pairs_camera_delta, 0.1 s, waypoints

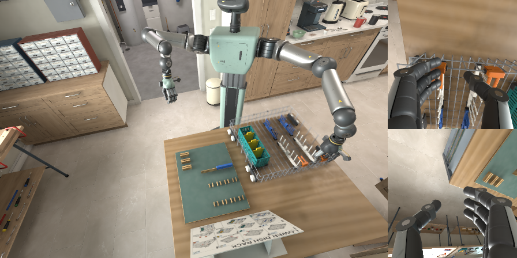R -166 -197 1151, 0 84 55, 64 42 -64, 41, tips 0 -30 145, 23 28 146, 0 28 147, -23 28 147. L 701 156 947, 11 66 74, -97 25 -7, 41, tips 0 30 145, 23 -28 147, 0 -29 148, -23 -28 147. Base. Camera 1014, -10 -66 -75

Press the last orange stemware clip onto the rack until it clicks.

R: position x=+1 y=+0 z=-2 rotation rx=+0.0 ry=+0.1 rz=-0.1 grip=+1 thumb thumb_x=+0 thumb_y=+0 thumb_z=+0 index index_x=+0 index_y=-1 index_z=+0 middle middle_x=+0 middle_y=+0 middle_z=+0 ring ring_x=+0 ring_y=+0 ring_z=+0 | L: position x=-1 y=-11 z=-14 rotation rx=+0.2 ry=-0.2 rz=+0.8 grip=+1 thumb thumb_x=+0 thumb_y=+0 thumb_z=+0 index index_x=+0 index_y=+0 index_z=+0 middle middle_x=+0 middle_y=+1 middle_z=+1 ring ring_x=+0 ring_y=+0 ring_z=+0 | base forward=+0 left=+0 turn_left=+0.0
